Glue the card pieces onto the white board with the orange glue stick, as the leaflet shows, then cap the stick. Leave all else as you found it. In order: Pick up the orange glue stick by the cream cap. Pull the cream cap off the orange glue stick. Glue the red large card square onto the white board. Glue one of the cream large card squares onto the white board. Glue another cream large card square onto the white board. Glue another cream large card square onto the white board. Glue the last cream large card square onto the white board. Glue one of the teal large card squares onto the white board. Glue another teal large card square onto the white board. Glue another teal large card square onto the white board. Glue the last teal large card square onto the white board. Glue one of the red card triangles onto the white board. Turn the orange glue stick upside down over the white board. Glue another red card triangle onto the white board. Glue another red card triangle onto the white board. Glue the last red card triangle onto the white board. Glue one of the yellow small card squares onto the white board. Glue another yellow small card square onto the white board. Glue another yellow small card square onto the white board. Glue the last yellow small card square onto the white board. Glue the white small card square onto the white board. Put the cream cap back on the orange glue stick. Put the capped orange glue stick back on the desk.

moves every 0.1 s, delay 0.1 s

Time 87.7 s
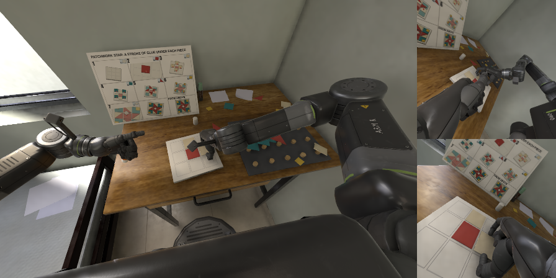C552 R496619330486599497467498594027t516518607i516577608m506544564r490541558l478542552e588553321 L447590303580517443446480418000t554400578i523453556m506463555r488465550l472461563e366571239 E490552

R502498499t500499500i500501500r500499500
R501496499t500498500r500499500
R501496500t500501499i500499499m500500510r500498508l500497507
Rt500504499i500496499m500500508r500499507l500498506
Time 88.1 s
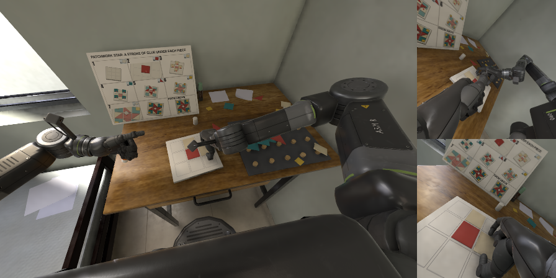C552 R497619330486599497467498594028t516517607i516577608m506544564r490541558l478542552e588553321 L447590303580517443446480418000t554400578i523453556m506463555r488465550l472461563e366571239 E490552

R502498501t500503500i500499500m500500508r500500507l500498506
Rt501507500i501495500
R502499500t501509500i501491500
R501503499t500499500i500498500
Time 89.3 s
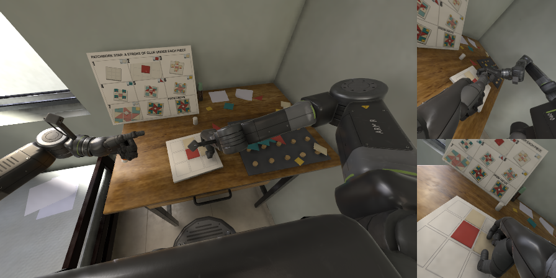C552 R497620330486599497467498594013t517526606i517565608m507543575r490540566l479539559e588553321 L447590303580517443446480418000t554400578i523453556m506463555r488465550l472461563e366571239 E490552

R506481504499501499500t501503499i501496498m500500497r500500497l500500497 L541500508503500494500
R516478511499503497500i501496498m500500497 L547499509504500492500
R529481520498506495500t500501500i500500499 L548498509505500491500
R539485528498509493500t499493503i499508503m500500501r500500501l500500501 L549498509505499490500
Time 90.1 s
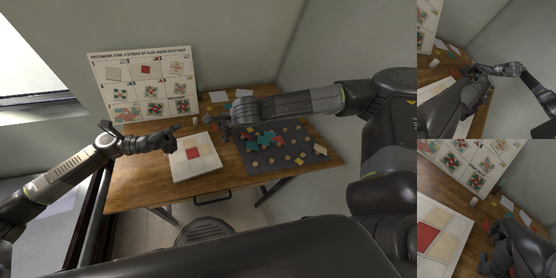C552 R518609346497600494482506598029t516517609i515578611m507543574r490540565l479539558e602543312 L482590310582503444443503418000t554400578i523453556m506463555r488465550l472461563e383596256 E490552

R547494534499507493500i500502500 L520510503504499492500
R547496533499507494500e515496487 L509506501
R547496533500506494500e513496488 L502501499
R547497533500506494500e512497489
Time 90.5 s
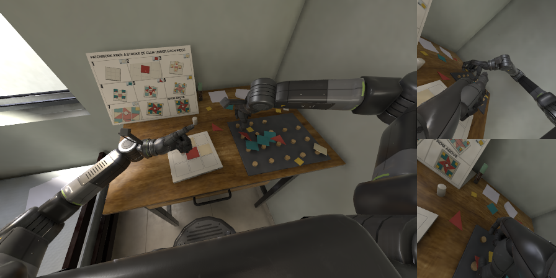C552 R537608360505600492492509599034t515513610i515581611m507543574r490540566l478539560e609542307 L489593312583498444445512418000t554400578i523453556m506463555r488465550l472461563e389603257 E490552

R546498533500506494500e507499493
R547497533500506494500
R547498533500507494500
R546499533500507494500
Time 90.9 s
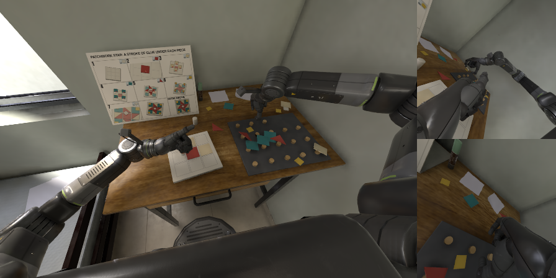C552 R555607372512599490499510600034t515513610i515581611m507543574r490540566l478539560e611541304 L489593312583498444445512417000t554400578i523453556m506463555r488465550l472461563e389603257 E490552

R546500533501506494500
R547500533501506494500
R547500533501507493500
R546501532501507493500
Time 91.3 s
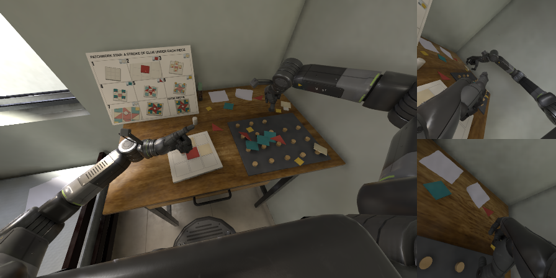C552 R576607388519597489511510599034t515513610i515581611m507543574r490540566l478539560e609542306 L489593312583498444445512417000t554400578i523453556m506463555r488465550l472461563e389603256 E490552

R546502532501508492500
R546504532502509491500
R542506530502508491500
R536509524502507492500
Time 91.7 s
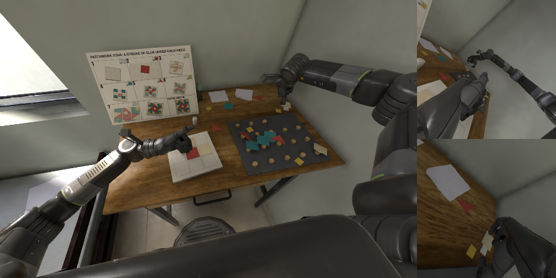C552 R593609399527595487521508597034t515513610i515581611m507543574r490540566l478539560e605544310 L489593312583498444445512417000t554400578i523453556m506463555r488465550l472461563e389602256 E490552

R524508515502505494500
R511504506
hold
R499498499
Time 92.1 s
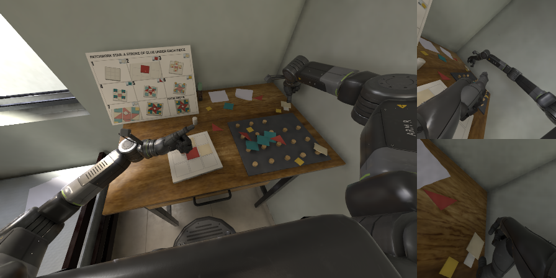C552 R605612407533593486529504596034t515513610i515581611m507543574r490540566l478539560e599547314 L489593312583498444445512417000t554400578i523453556m506463555r488465550l472461563e389602256 E490552

hold
hold
hold
hold
R498498498
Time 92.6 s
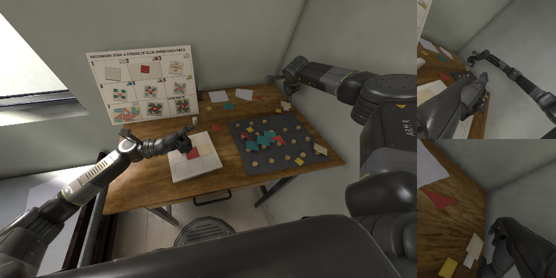C552 R605612407534593486529504596034t515513610i515581611m507543574r490540566l478539560e599547314 L489593312583498444445512417000t554400578i523453556m506463555r488465550l472461563e389602256 E490552

R497498498 L498498499
hold
L498499499
hold
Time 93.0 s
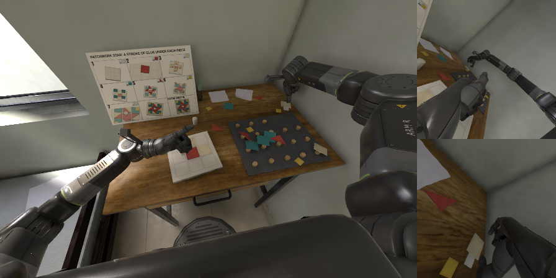C552 R604612407534593486529504596034t515513610i515581611m507543574r490540566l478539560e599547314 L488593312583498444445512417000t554400578i523453556m506463555r488465550l472461563e389602256 E490552

hold
R501511499499501500500
R503521499499502501500
R502518499
R501506499
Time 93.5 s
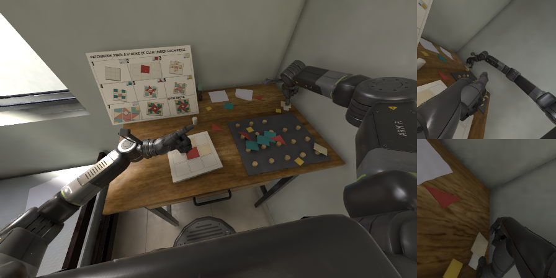C552 R605617407533593485530505595034t515513610i515581611m507543574r490540566l478539560e598550315 L488593312583498444445512417000t554400578i523453556m506463555r488465550l472461563e389602256 E490552

hold
hold
hold
hold
